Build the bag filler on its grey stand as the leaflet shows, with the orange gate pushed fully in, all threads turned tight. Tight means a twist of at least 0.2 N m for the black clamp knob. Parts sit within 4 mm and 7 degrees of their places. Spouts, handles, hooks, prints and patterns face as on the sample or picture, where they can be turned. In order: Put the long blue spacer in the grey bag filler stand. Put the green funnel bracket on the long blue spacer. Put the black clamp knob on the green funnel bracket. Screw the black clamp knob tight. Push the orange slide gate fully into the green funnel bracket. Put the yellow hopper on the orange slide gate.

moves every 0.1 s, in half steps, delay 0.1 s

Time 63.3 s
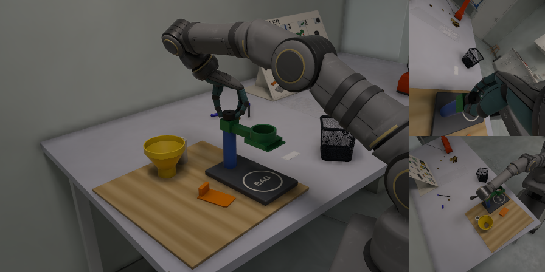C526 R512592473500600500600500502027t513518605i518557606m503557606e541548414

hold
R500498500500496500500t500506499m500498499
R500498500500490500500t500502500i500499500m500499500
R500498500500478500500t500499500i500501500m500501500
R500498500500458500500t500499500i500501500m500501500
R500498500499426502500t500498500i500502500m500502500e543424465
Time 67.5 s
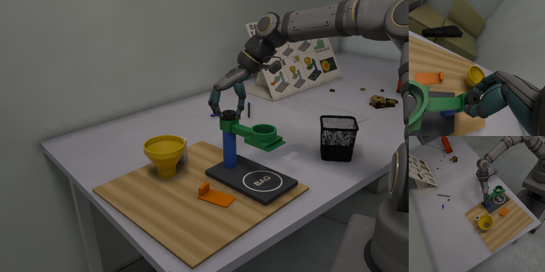C526 R511592472500600500400500505026t512518605i518557606m503557606e588532416

R499502502500594500500t502517495i499492497m501499498
R499502502500604500500t503528490i499485494m501495496
R499502502500608500500t504529489i499483493m501493496
R499500502500610500500t504530489i499481493m500490497
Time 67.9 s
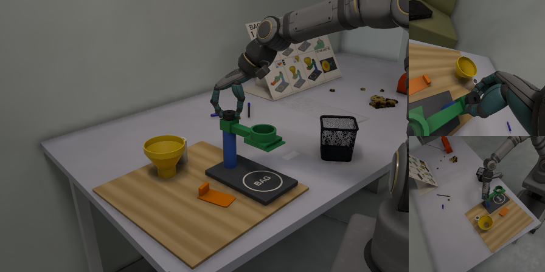C526 R511592472501600499415501553024t512520604i518556605m504558604e582522403

R500498503502608501500
R500498503502600501500
R500498503502588501500
R500498503503562500500
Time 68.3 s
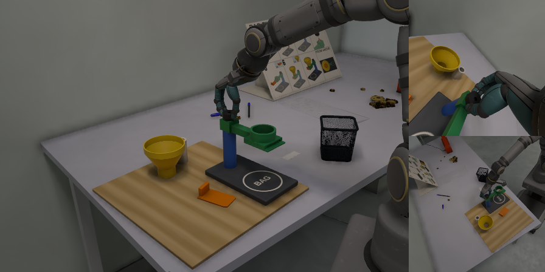C526 R511592472500600499450501587024t511521604i518556605m503558605e571518394

R500498503503536500500
hold
Rt507529489m501489496
hold
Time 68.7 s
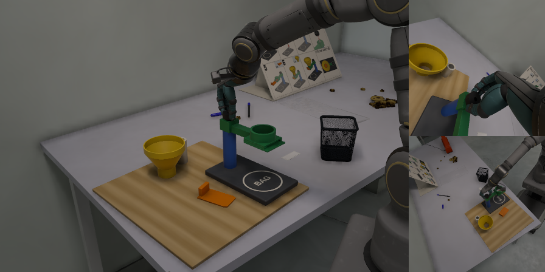C526 R511592472500600500469500595024t511521604i518556605m503558605e569518392

hold
R502498501500524500500
R502498501500548500500
R500498503500568500500
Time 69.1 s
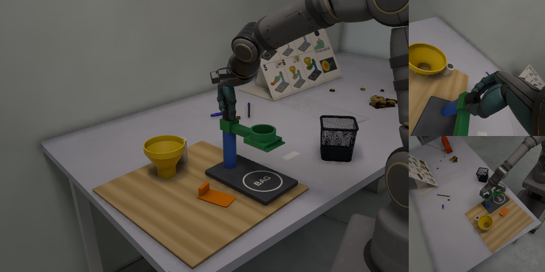C526 R511592473500600500477500597024t511521604i518556605m504558605e568518392

R502498501501572498500
R502498501501554498500t508529489
R502498501503534500500
hold
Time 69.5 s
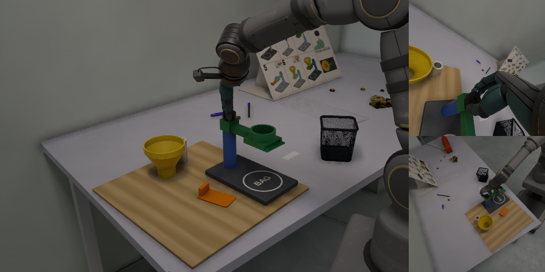C526 R511592473500600500508500600024t511521604i519556605m504558605e564520394

hold
hold
Rt510529488i498481493m499489496
hold
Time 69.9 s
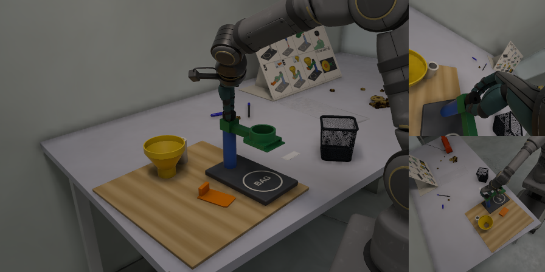C526 R511592473500600501511499599024t511521604i518556605m504558605e564520394

hold
R503498500499506502500
R503498500499524502500
R503498502500544500500e481512521
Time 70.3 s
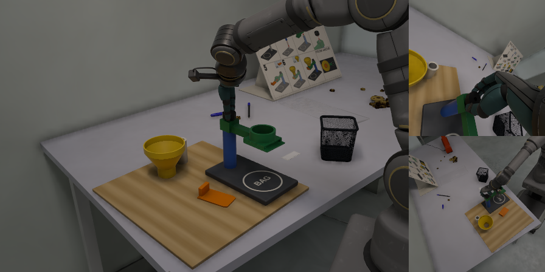C526 R511592473500600500513500599024t512521604i518557605m503558605e563520394

R502498501498542499500
hold
R503498500500514500500
hold
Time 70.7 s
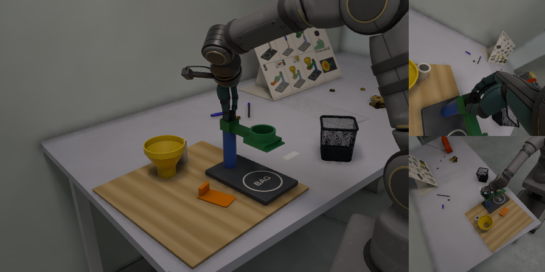C526 R511592473500600500530500596024t511521604i518556605m503558605e561522397

R503498500500504500500t511529488
hold
hold
R503498500500504500500t509523492i499485495m501492497
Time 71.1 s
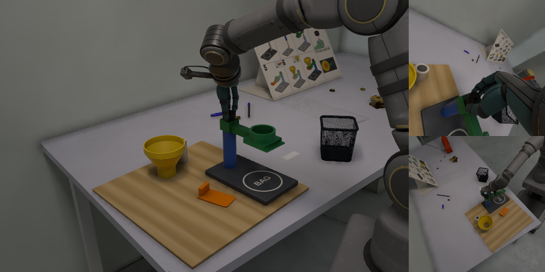C526 R511592473500600500531500595024t511521604i518556605m503558605e561522397

R503498500500506500500t503508499i500495499m500497500
R503498500500512500500t500499500i500501500m500501500
R503498500500520500500t500499500
R503500500500530500500t501499500i499502500m500502500
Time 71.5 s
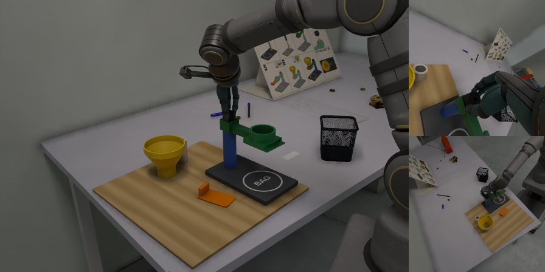C526 R511592473500600501537500593028t510518604i518558605m503560605e560522397

R503498500498536499500t501498500i499502500m500502500
R503490500498530499500t501495500i499505500m500505500
R500480500t502493500i500508500m500506500
R500466500t501496500i500506500m500504500
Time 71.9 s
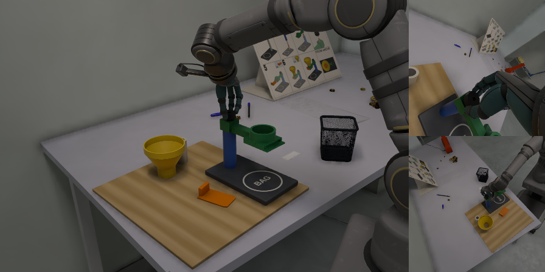C526 R511590473500600500550500586039t512513604i518565606m503565605e558524399

R498460499t501498500i500503500
R500464500t501500500
R499476502
hold
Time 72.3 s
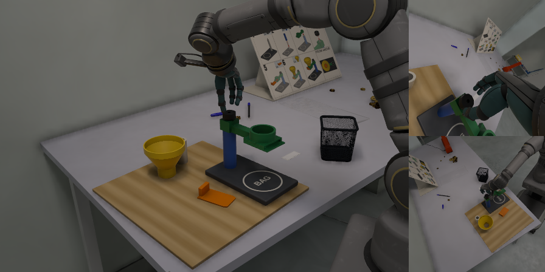C526 R511585473500600500551500586041t513512604i518566605m503566605e558523398

Rt500501500
hold
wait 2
Rt500498501i500503501m500496498
Rt500490501i498511501m501483489
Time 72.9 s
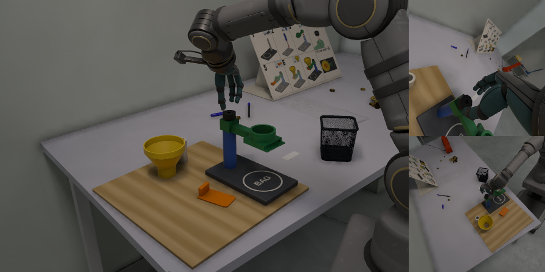C526 R511585473500600500551500586042t513512605i518568606m503563604e558523398

Rt500482500i496518499m501476476
Rt500480498i496518497m502476465
Ri497512497m501487469
Rt500492498
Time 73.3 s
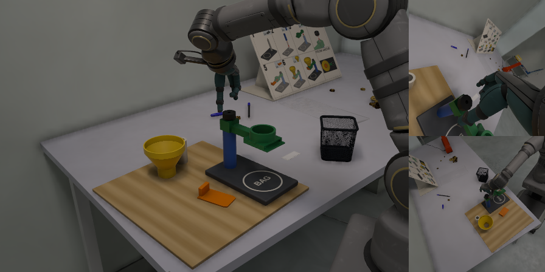C526 R511585473500600500551500586056t513493604i514586604m505537571e558523398

hold
Rm500500497
Ri500501500
hold
R500498500t500507502i500494502
R498488499t500513501i500485502
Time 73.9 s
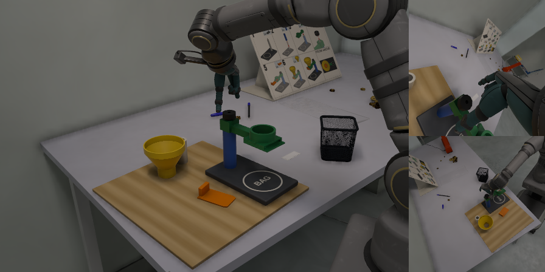C526 R511585473500600500551500586056t513492604i513586605m505537562e558523398

R498476496t500516501i500483501
R484464478
R472462455500502500500t500503500i500497500
R456492430500504500500t501514499i501486499m500500498
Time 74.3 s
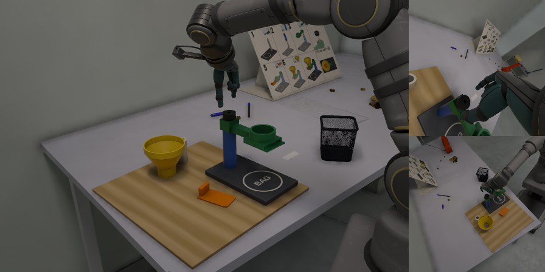C526 R509580469500600500551500586037t513505605i513572605m505537562e558523397

R447532416500506500500t500502500i500499500m500499500
R443572413500506500500m500500501
R445598417500506500500m500500501
R452616425
